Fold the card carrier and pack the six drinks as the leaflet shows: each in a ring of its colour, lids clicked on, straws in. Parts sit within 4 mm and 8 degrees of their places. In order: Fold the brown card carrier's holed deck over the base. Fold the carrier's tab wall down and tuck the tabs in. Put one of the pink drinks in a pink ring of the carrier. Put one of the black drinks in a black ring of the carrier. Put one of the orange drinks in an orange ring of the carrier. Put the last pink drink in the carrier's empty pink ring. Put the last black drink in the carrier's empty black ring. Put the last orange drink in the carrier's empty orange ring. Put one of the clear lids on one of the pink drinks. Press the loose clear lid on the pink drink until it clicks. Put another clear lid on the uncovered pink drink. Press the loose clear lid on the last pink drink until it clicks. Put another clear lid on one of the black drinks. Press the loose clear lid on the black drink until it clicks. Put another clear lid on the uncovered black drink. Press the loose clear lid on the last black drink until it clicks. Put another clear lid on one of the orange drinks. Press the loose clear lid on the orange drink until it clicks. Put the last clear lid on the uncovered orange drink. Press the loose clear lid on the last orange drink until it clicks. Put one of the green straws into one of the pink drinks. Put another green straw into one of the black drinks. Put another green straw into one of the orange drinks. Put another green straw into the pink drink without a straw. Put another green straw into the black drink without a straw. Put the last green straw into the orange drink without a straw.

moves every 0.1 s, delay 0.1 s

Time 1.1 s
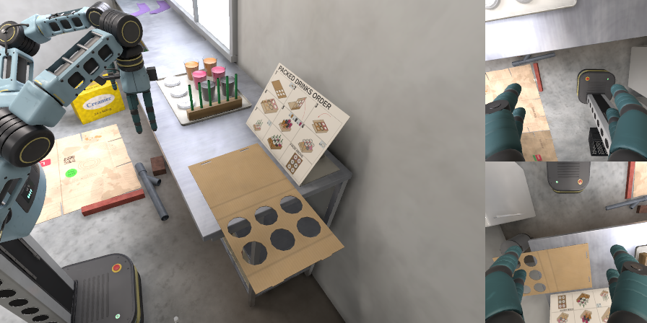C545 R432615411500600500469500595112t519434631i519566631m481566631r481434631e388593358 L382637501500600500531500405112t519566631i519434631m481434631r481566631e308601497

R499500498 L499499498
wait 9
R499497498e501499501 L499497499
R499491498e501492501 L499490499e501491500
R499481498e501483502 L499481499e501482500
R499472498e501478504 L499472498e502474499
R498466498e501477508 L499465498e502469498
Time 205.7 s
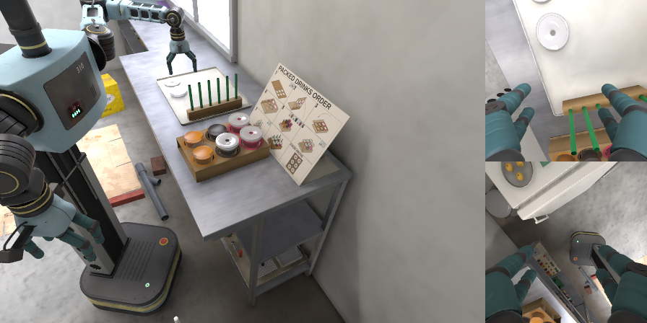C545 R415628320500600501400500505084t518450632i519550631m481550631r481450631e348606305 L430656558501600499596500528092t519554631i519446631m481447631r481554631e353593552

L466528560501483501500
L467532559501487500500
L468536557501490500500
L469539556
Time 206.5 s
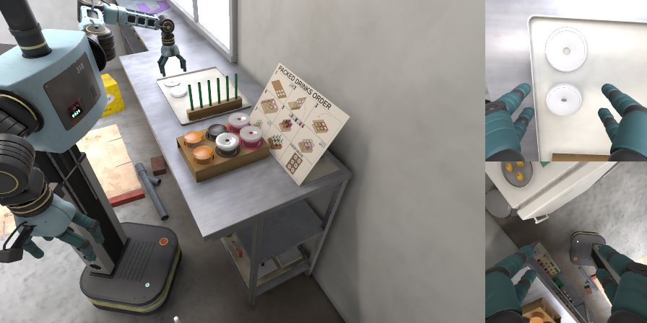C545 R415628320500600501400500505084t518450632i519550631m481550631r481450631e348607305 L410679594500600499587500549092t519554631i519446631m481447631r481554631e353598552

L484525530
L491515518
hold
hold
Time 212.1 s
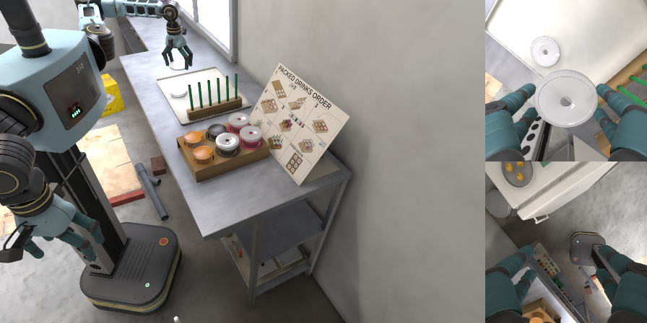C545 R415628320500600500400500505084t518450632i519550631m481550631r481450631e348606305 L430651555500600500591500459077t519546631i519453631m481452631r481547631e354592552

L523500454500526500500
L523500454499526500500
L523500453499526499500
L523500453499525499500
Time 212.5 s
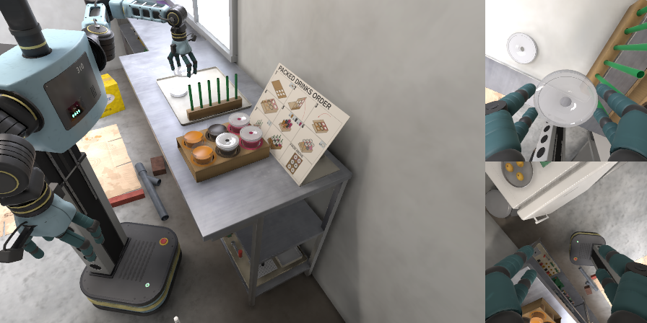C545 R415628320500600500400500505084t518450632i519550631m481550631r481450631e348606305 L438651541499600501576501435077t519546631i519453631m481452631r481547631e363593555

L522500453499525499500
L522499454499525500500
L522499454499525500500
L523499454500525500500
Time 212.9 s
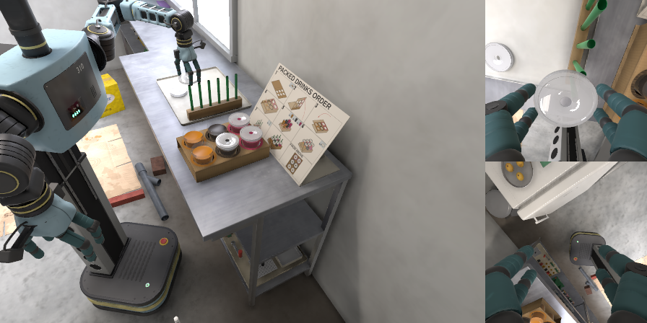C545 R415628320500600500400500505084t518450632i519550631m481550631r481450631e348606305 L445651526500600500556500417077t519546631i519453631m481452631r481547631e375595557

L523500454500526499500
L523500454500526499500
L522500454499526500500
L522499454499525500500
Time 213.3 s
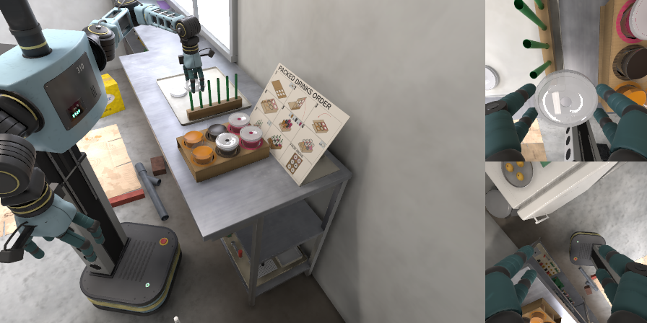C545 R415628320500600500400500505084t518450632i519550631m481550631r481450631e348606305 L452651512500600501530501405077t519546631i519453631m481452631r481547631e391599557

L522499454499525500500
L522500454499525499500
L522500453499525499500e550509480
L523500454500525499500
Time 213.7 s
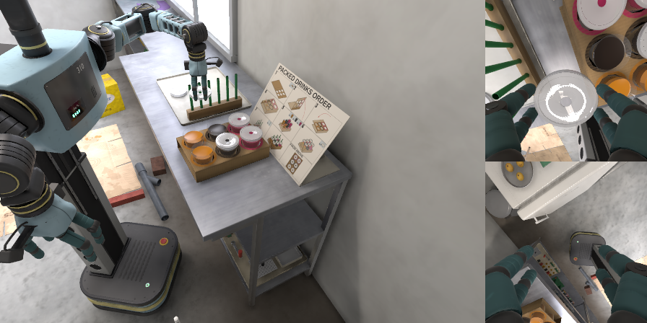C545 R415628320500600500400500505084t518450632i519550631m481550631r481450631e348606305 L460651497500600500503500400077t519546631i519453631m481452631r481547631e407603552

L522502454500525499500
L521512457500524500500
L518523462500521500500
L513529473499515499500
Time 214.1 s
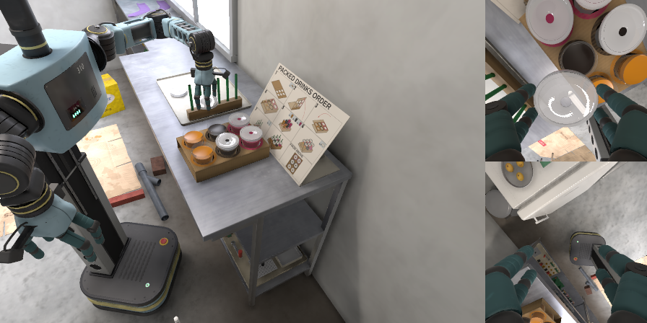C545 R415628320500600500400500505084t518450632i519550631m481550631r481450631e348607305 L467654483499600501477500403077t519546631i519453631m481452631r481547631e421606544

L507529484499509499500
L502521494
L500512499
hold
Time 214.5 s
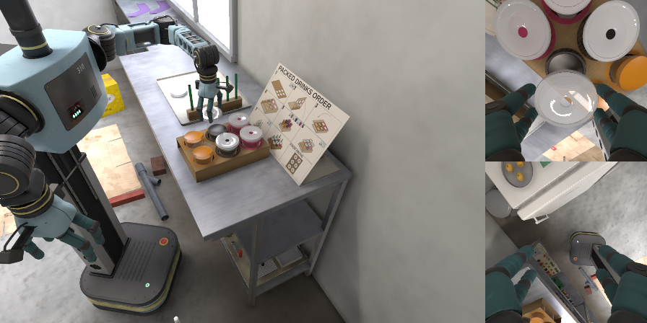C545 R415628320500600501400500505084t518450632i519550631m481550631r481450631e348607305 L469661479500600500470500405077t519546631i519453631m481452631r481547631e424608541

hold
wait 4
L498499501
L498499502
hold
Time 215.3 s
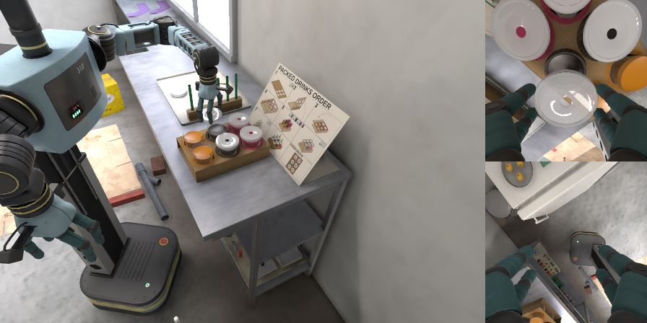C545 R415628320500600501400500505084t518450632i519550631m481550631r481450631e348607305 L469662479500600500470500405077t519546631i519453631m481452631r481547631e424609541

hold
hold
L505506499
L511514497
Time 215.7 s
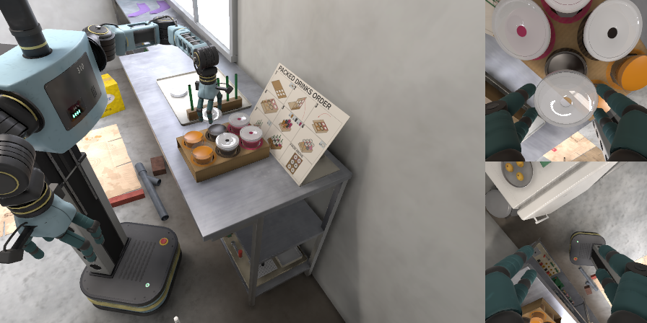C545 R415628320500600501400500505084t518450632i519550631m481550631r481450631e348607305 L469662479500600500470500405077t519546631i519453631m481452631r481547631e424609541

L515524496
L515531496
L511530497
L505525499
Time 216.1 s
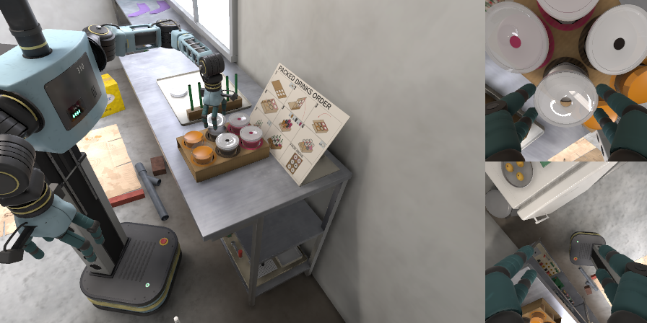C545 R415628320500600501400500505084t518450632i519550631m481550631r481450631e348607305 L474670478499600500470500405077t519546631i519453631m481452631r481547631e426612538

L501516500
hold
hold
hold
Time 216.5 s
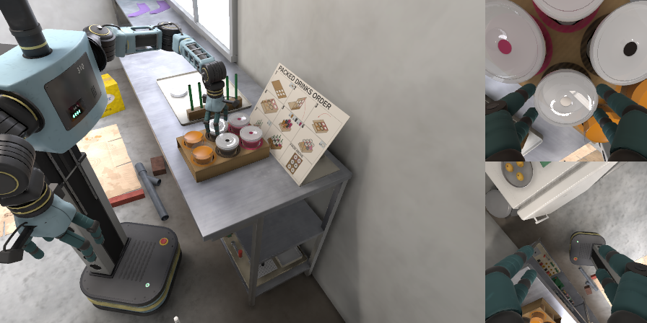C545 R415628320500600501400500505084t518450632i519550631m481550631r481450631e348607305 L474674478500600500470500405077t519546631i519453631m481453631r481546631e427613538

hold
L500501501500501500500t500498500i500503501m500504501r500497501
Lt500499500i500501500m500501500r500499500
Lt500501500i500499500m500499500r500501500
L499499501500501500500t500503500i500497500m500497500r500503500
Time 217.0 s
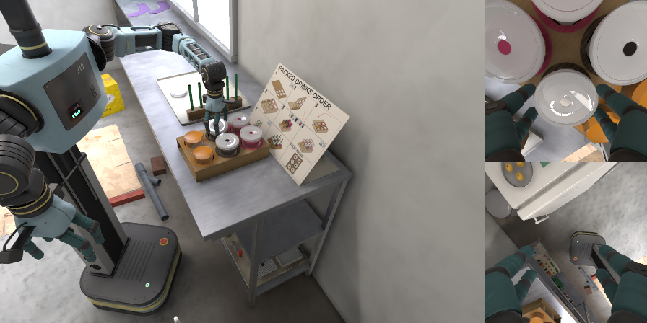C545 R415628320500600501400500505084t518450632i519550631m481550631r481450631e348606305 L474674478500600500469500405079t519547631i519452631m481452631r481547631e427613537

L499494501t500504500i500497500m500497500r500503500
L499487501
L499482501t500501500r500502500
L499480501
L498485501
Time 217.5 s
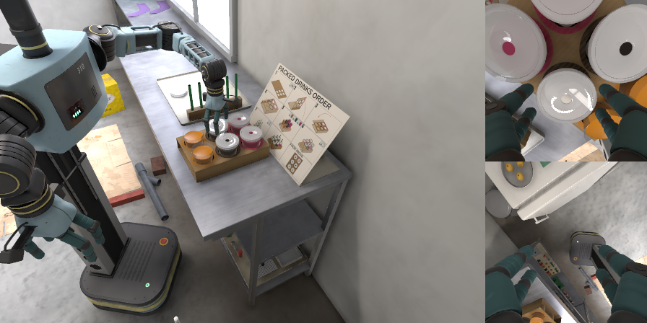C545 R415628320500600501400500505084t518450632i519550631m481550631r481450631e348607305 L475671478500600500468500405084t519550631i519450631m481449631r481550631e427612538

hold
hold
hold
hold
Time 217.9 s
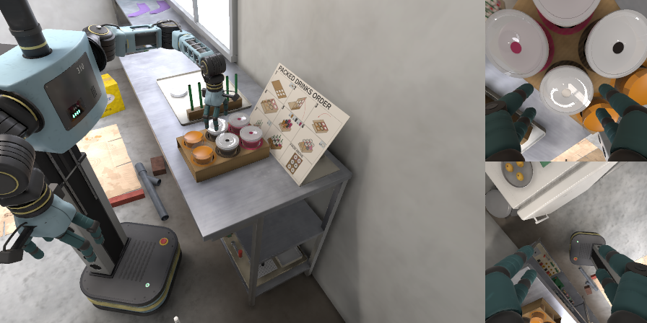C545 R415628320500600501400500505084t518450632i519550631m481550631r481450631e348607305 L474668478500600500468500405084t519550631i519450631m481449631r481550631e427611538

Lt500494500i500506500m500507500r500494500
Lt500488500i500512500m500513500r500488500
L499500500t500488500r500488500
Lt500489500i500512500m500512500r500488500
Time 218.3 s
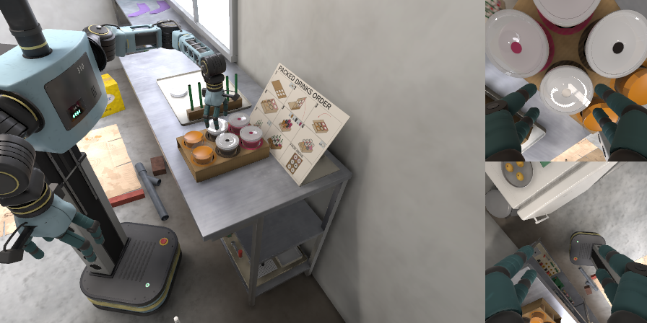C545 R415628320500600501400500505084t518450632i519550631m481550631r481450631e348607305 L474668478500600500468500405066t519540631i519458631m481459631r481542631e427611538

Lt500488500i500512500m500512500r500488500
Lt500488500i500512500m500512500r500488500
Lt500499500i500502500m500502500r500498500
Lt500488497i500519496m500519496r500481496
